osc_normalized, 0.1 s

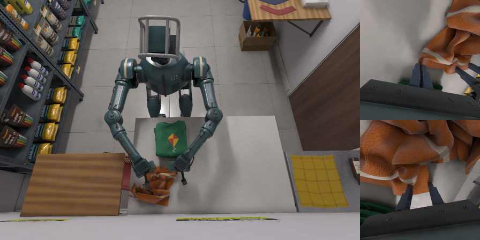R 608 -103 21, 0 0 -100, 45 -89 0, 40. L 604 66 53, 0 -16 -99, 0 -99 16, 4. Base. Camera 781 103 1182, -40 -1 -92, 1 100 -2

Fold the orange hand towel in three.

[0.000, 0.000, -0.007, 0.000, 0.000, 0.000, 0.28, 0.000, 0.000, 0.000, 0.000, 0.000, 0.000, 0.91, 0.000, 0.000, 0.000]
